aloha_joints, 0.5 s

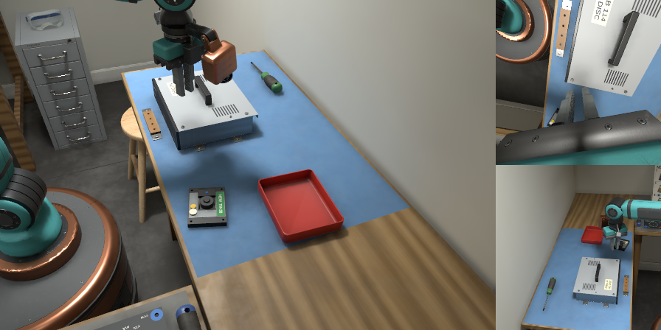R joints 27 -10 108 0 82 46, 496 -223 157, 0 0 -100, 95 30 0, 16. Camera 195 -957 633, 40 62 -67, 85 -52 3
[0.475, -0.182, 1.891, 0.001, 1.428, 0.795, 0.14]

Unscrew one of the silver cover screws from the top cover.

[0.490, -0.190, 1.933, 0.000, 1.394, 1.954, 0.14]
